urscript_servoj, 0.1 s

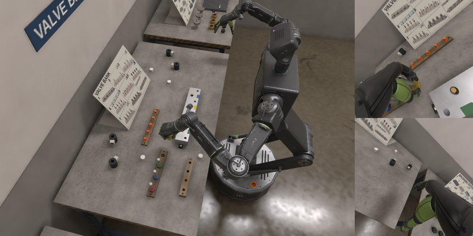R joints 108 105 -78 118 -89 83 -167, 334 -471 219, -1 -1 -100, 100 0 -1, 96, tips 15 -12 123, 23 106 124, 6 106 125, -10 40 66, -21 39 60. L joints 59 68 -53 111 60 -73 38, 502 332 91, 0 1 -100, -100 1 0, 20, tips 16 -29 124, 23 -62 125, 6 -64 126, -10 -41 57, -22 -41 52. Torso joints 350. Base. Camera 281 1034 1212, 15 -59 -80, -97 -24 -1
servoj([1.8855, 1.8320, -1.3544, 2.0523, -1.5478, 1.4487, -2.9165]) # right
rq_move(0) # right
set_thumb([0.015, -0.012, 0.123]) # right
set_index([0.023, 0.106, 0.124]) # right
set_middle([0.006, 0.106, 0.125]) # right
set_ring([-0.010, 0.040, 0.066]) # right
set_little([-0.021, 0.039, 0.060]) # right
servoj([1.0317, 1.1890, -0.9163, 1.9304, 1.0407, -1.2667, 0.6664]) # left
rq_move(203) # left
set_thumb([0.016, -0.029, 0.124]) # left
set_index([0.023, -0.062, 0.125]) # left
set_middle([0.006, -0.064, 0.126]) # left
set_ring([-0.010, -0.041, 0.057]) # left
set_little([-0.022, -0.041, 0.052]) # left
set_torso([0.350])
set_base([0.000, 0.000, 0.0000])

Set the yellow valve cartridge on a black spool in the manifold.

servoj([1.8864, 1.8309, -1.3527, 2.0506, -1.5465, 1.4508, -2.9170]) # right
set_middle([0.005, 0.106, 0.125]) # right
servoj([1.1039, 1.0487, -0.9743, 2.0335, 0.8569, -1.5576, 1.0959]) # left
rq_move(243) # left
set_thumb([0.016, -0.051, 0.116]) # left
set_index([0.022, -0.053, 0.122]) # left
set_middle([0.005, -0.050, 0.120]) # left
set_ring([-0.010, -0.043, 0.056]) # left
set_little([-0.021, -0.041, 0.051]) # left
set_torso([0.349])
set_base([0.000, 0.000, -0.0003])
